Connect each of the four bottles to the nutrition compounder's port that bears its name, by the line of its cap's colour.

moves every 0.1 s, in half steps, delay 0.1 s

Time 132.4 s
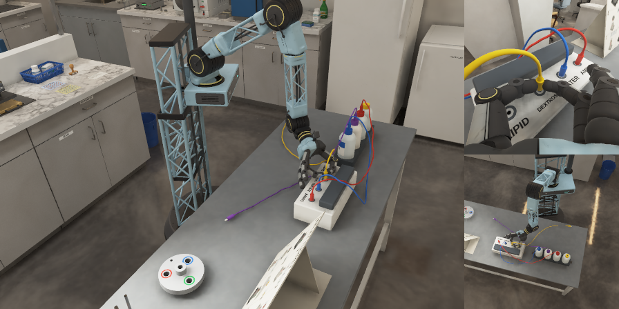C532 R578724566528540413405501470007t500481658i530594677m500511661r470594676e544582635

R500506500t500517489m500472480
Rt500519487m500469476
Rt500522485m500465472
R500508500t500524483m500463469
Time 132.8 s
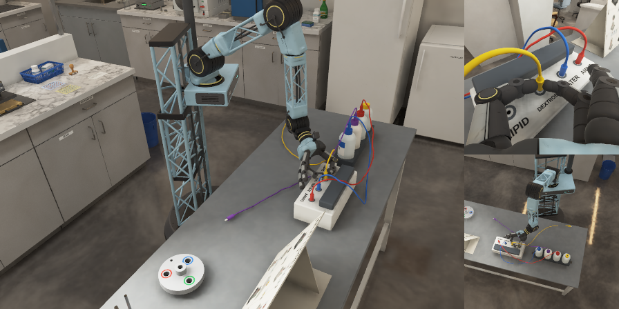C532 R578724566528540413405501470007t500481658i530595676m500511661r470595676e544582635

R500512500
R500514500498500499500
R499516502
R500518500
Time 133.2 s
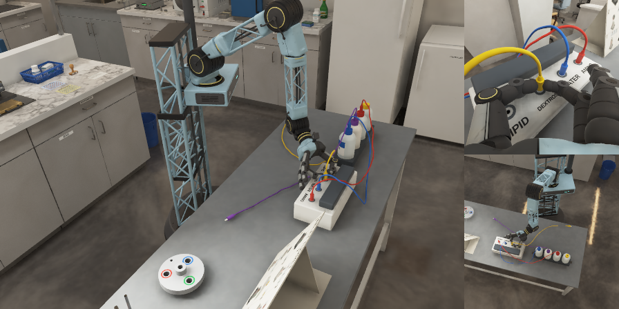C532 R578725566528539412405502470007t500482658i530595677m500511661r470595676e544584635

R500522500500500500500
hold
hold
hold
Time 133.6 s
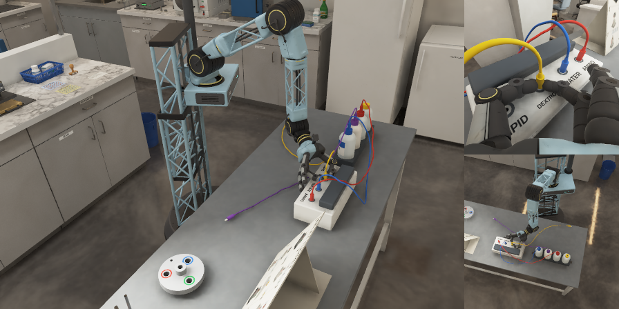C532 R578728566528538412405502470006t500481658i530595677m500511661r470595676e545586634

hold
Rt500516490m500473481
R501500498t500504498m500493497
R502496496t500499500m500500501
R504490496m500501500
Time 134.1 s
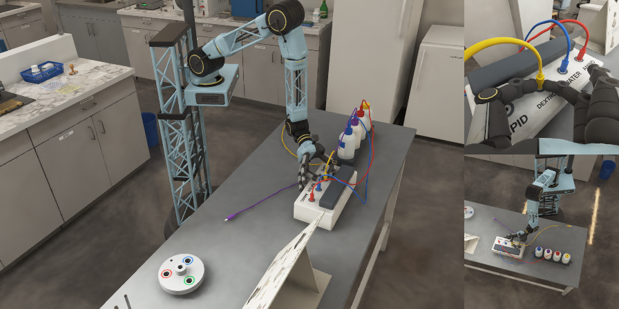C532 R578728567528539412405502470007t500481658i530595677m500511662r470595676e545586634

R504484493499498502500t500499500m500501500
R502482492t500498500m500501500
R502482492500498500500t500496500m500503499
R503482495500498500500t500493500i500512493m500509498r500510495
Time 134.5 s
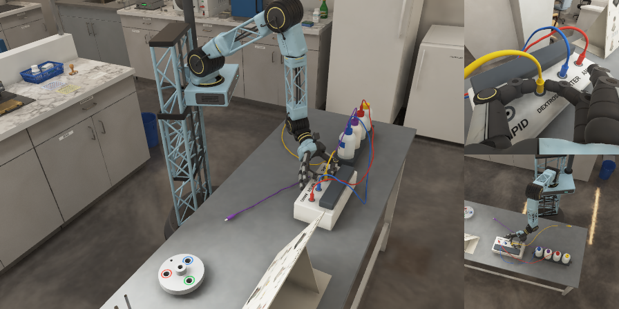C532 R579724565529539412405501469013t500478658i530595677m500514662r470596676e544583635

R503484495499496502500t500493500i500517491m500509498r500515492
R503486495t500494500i500519489m500505499r500524485
R503492499i500515489m500501500r500519487
R502498501t500499500i500511491m500499500r500512490
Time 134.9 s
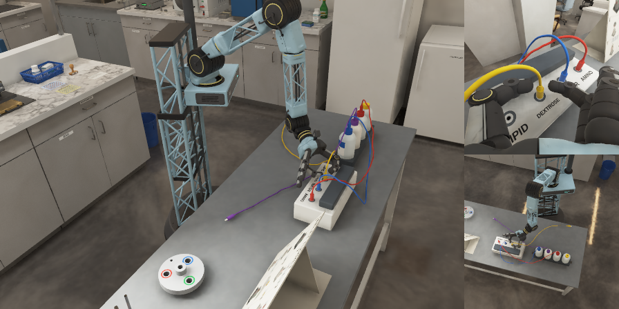C532 R579721564530538413405500467027t500472658i530616665m500522660r470619662e542580636

Rt500503500i500509492
Rt500505501i500509492m500499500r500505496
Rt500503501i500506495m500498500r500505495
R500504500t500505500m500495500
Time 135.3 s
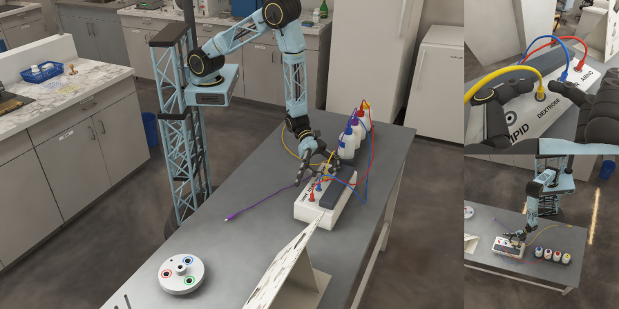C532 R580721565530538413405500467022t500475658i530622659m500521660r470621660e542580636

R503506499t500505500m500495500
R503506499m500495500
Rt500504500m500495500
R499504497t500504500m500495500
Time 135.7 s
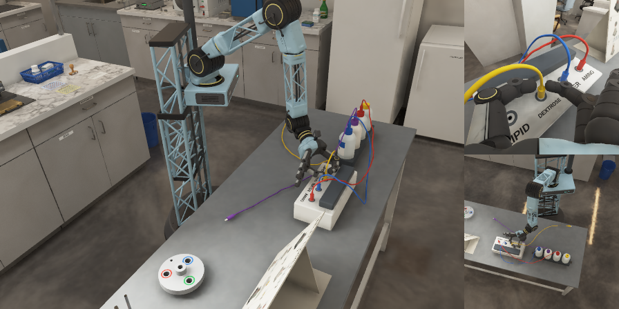C532 R580722565531538413406500467011t500480658i530625657m500515660r470619662e543581635

Rt500504500m500499500
Rt500501500m500501500
R502502501t500507495i500498502m500486492r500503497
R500504500t500516489i500495504m500472481r500500499
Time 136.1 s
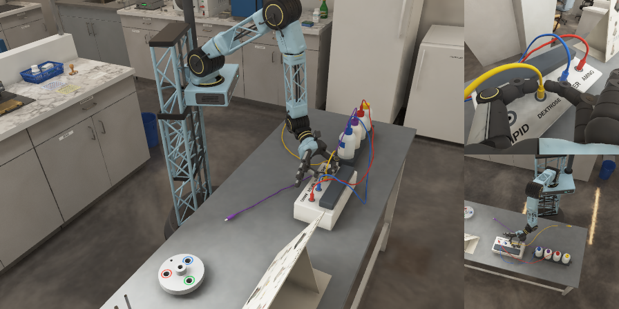C532 R580722564530538413405500467007t500483658i530624657m500513660r470619662e543581635

Rt500522485i500492507m500465472r500497503
R499508502t500521486i500492506m500468475r500495504
R501512503t500521487i500492506r500495503
R500516504i500492506m500468476r500495504
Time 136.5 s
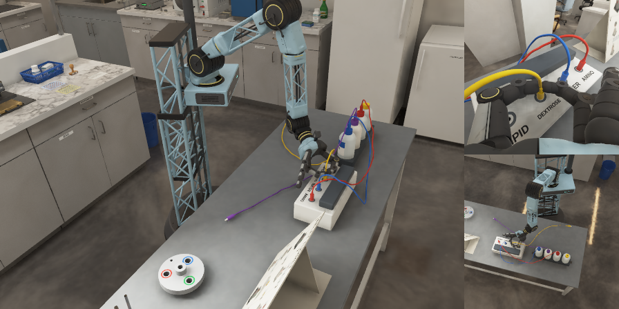C532 R580722564530538413405500467000t500486655i530615665m500509657r470612667e543581635

R500520504i500492505r500496503
R498522504i500492505r500494504
R498526504i500493504r500497502
R500530504i500493504
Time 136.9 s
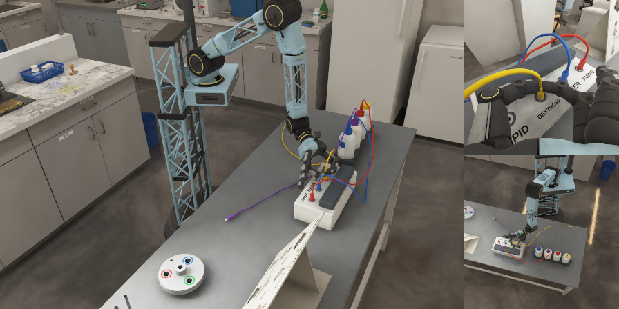C532 R580723564530538413405500467000t500486655i530605671m500509657r470607671e543582635

R500534504i500494503r500499500
hold
Ri500496502r500498501
Ri500496502r500495503
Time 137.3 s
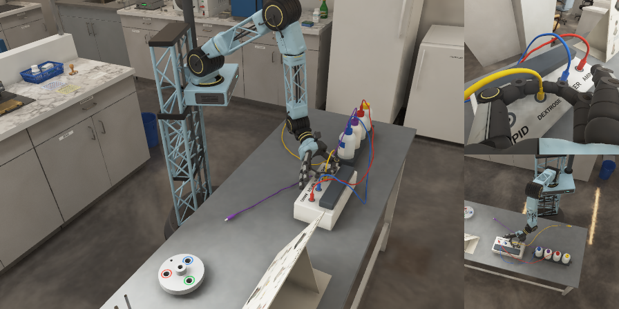C532 R580723564530538413405501468000t500486655i530599675m500509657r470605671e543582634

hold
R499532506
R499524506
R499514506
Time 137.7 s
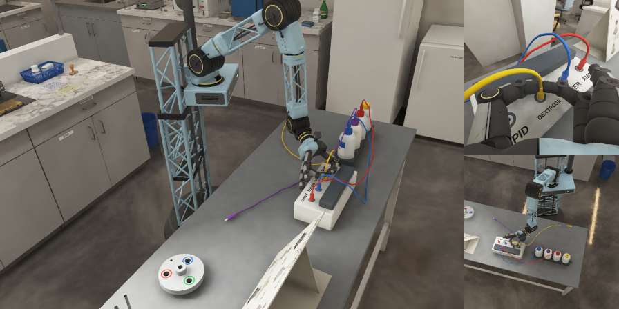C532 R580723564530539413405501468000t500486655i530596676m500509657r470604673e543582635

R499506506
R499498506
R500498504
R500498504
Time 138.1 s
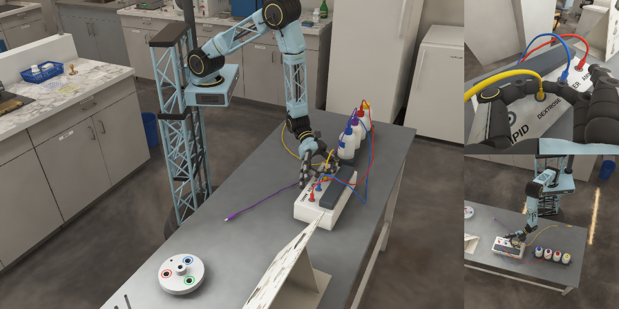C532 R580722564530539413405500468000t500486656i530596676m500509658r470603673e542581635

R498498504
Rt500521486i500498500m500467474r500498501
Rt500521487i500499500m500467475r500499500
R499500502t500515491i500507496m500476483r500503498
Rt500502498i500520489m500495496r500509494
